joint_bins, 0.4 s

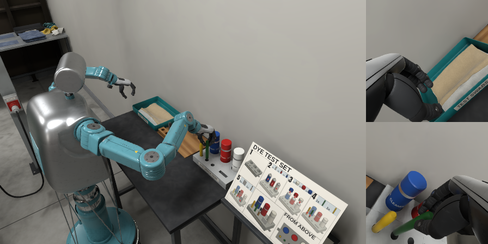R joints 81 71 -69 106 53 -69 53, 558 -405 153, 9 -3 -100, 96 -26 9, 9, tips 16 33 124, 21 57 125, 4 57 125. L joints 86 66 -68 138 54 -81 65, 460 230 191, 14 -1 -99, -99 9 -14, 33, tips 15 -23 124, 21 -71 125, 4 -71 125. Torso joints 289. Base. Camera -149 -1219 1038, 47 67 -57, 80 -60 -4

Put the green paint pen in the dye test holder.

128 125 126 128 125 122 127 0 128 128 128 128 128 128 128 128 128 128 128 128 128 128 128 128 88 128 128 128 128 128 128 128 128 128 128 128 128 128
